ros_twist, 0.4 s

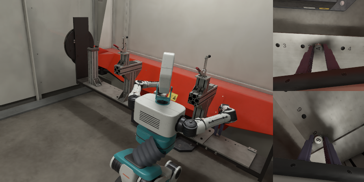R 588 -279 33, 0 0 -100, -75 66 0, 30. L 598 357 34, 0 0 -100, 18 -98 0, 30. Base. Camera -1031 -662 1043, 71 58 -41, 66 -75 7

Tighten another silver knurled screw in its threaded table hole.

right_twist: {linear: {x: 0.000, y: 0.000, z: 0.019}, angular: {x: 0.00, y: 0.00, z: 2.20}}
right_gripper: {position: 0.030}
left_twist: {linear: {x: 0.000, y: -0.001, z: 0.020}, angular: {x: 0.00, y: 0.00, z: 2.21}}
left_gripper: {position: 0.030}
cmd_vel: {linear: {x: 0.000, y: 0.000}, angular: {z: 0.000}}
